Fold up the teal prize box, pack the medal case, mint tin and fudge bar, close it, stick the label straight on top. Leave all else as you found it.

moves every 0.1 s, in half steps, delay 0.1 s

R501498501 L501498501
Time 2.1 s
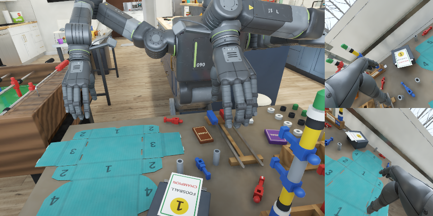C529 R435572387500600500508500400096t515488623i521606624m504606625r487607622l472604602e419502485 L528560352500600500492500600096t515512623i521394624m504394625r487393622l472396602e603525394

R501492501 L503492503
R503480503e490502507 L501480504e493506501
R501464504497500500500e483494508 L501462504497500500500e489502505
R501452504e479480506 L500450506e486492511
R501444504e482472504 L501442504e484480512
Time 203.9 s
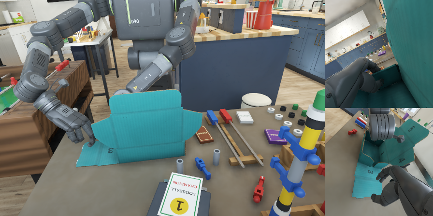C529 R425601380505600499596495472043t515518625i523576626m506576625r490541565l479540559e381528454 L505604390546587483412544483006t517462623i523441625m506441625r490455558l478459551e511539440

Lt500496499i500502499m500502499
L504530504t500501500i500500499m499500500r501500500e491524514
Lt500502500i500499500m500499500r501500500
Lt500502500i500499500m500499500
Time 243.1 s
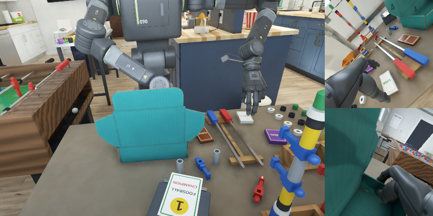C529 R456604382479594471404475489004t513535623i522555624m506554622r490544557l478542551e431528430 L575600426499600498508502600092t515507625i524400626m506400625r490460566l479461560e614509505

hold
R501506501498506507500t506525489i500492497m501495498
R503502500502508514500t505522491i500494497m501497498
R506502500501508518500t504520492i500495498m500498499
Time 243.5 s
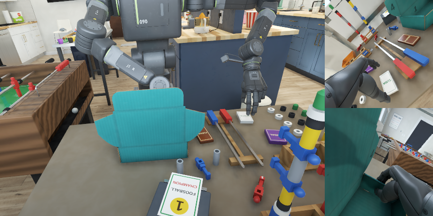C529 R456604382479594472404475489004t513535623i522555624m505554622r490544557l478542551e432528430 L575600426500600498508502600092t515507625i524400626m506400625r490460566l479461560e614509505

R504502499497506520500t503518494r500499499
R503502500494506520500t503516495m500497499
R501502501492506521500t502515495m500498499
R503502500492506521500t502515495i499494498
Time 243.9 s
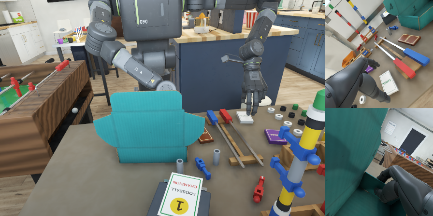C529 R457604382467591475407464492006t515536623i523557624m506555623r490544556l478542551e440531432 L575600426499600498508502600092t515507625i524400626m506400625r490460566l479461560e614509505

R504504502494506520500t502515495m500499499e551536531
R501510501494504514500
R500516503
R499522501t502514495
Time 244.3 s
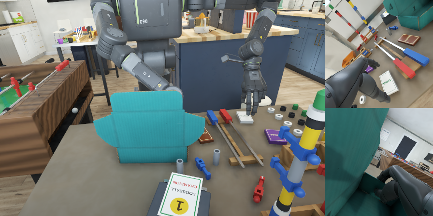C529 R457604382456586474412454495007t514535624i523558625m506556623r490545557l478542551e448535437 L575600426499600498508502600092t515507625i524400626m506400625r490460566l479461560e614508505

R497526503e515528519
Ri500494498m500497499e511528517
R497524503
hold
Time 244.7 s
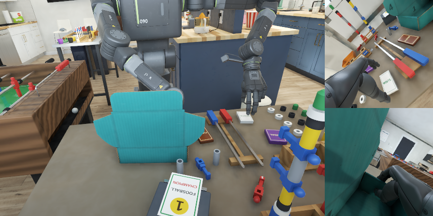C529 R457604382455585474412452496008t514535624i523559625m506557623r490545557l478542551e449537438 L575600426500600498508502600092t515507625i524400626m506400625r490460566l479461560e614508505

hold
hold
hold
R497526503t502512496i499495498
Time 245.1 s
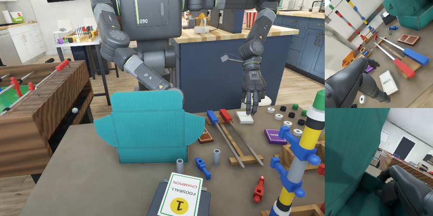C529 R457604382455586474412452496007t514535623i524559625m506557623r490545557l478542551e449538438 L575600426500600498508502600092t515507625i524400626m506400625r490460566l479461560e614508505

Rm500498499e509524516
Rt501506498i499497499m500499499r500499500
R497526503t499500500i500499500m500499500r500500501
Rt500499500i500501500m500501500r500500501
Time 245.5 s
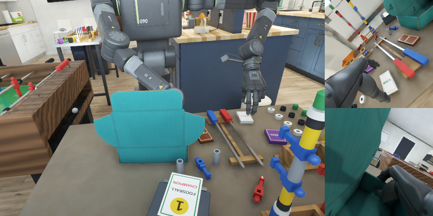C529 R457605382455586475412452496009t514535623i523559625m506557623r490545557l478542551e449539439 L575600426500600498508502600092t515507625i524400626m506400625r490460566l479461560e614508505

R497526503t500498500i500502500m500502500r501500500
Rt500499500i500500499m500501500r500500499
Rt500499500i500501500m500501500
Rt500498500i500502500m500502500r500499499
hold
